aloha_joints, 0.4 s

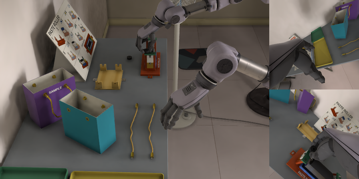R joints -24 27 106 16 -45 15, 355 -403 130, -1 1 -100, 100 -6 -1, 18, tips 14 31 124, 22 64 125, 5 63 125, -12 41 57, -27 39 53. L joints -12 18 131 12 -81 12, 399 320 287, 0 0 -100, -100 0 0, 96, tips 15 12 123, 26 -105 124, 5 -106 125, -16 -106 122, -40 -102 103. Torso joints 663. Base. Camera 697 1205 1041, -14 -81 -57, -98 19 -3
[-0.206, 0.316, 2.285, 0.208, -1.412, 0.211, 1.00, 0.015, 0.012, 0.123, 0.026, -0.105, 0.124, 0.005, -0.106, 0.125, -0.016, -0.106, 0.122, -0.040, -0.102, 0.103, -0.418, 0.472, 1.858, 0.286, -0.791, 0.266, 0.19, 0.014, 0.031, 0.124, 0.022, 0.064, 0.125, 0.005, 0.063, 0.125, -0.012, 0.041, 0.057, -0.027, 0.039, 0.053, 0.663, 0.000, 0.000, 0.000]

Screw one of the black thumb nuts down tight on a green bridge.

[-0.204, 0.314, 2.284, 0.207, -1.413, 0.209, 1.00, 0.015, 0.012, 0.123, 0.026, -0.105, 0.124, 0.005, -0.106, 0.125, -0.016, -0.106, 0.122, -0.040, -0.102, 0.103, -0.284, 0.170, 1.759, -0.411, -1.138, 1.118, 0.03, 0.017, 0.052, 0.117, 0.021, 0.053, 0.122, 0.005, 0.054, 0.121, -0.012, 0.042, 0.056, -0.027, 0.039, 0.052, 0.663, 0.000, 0.000, 0.000]
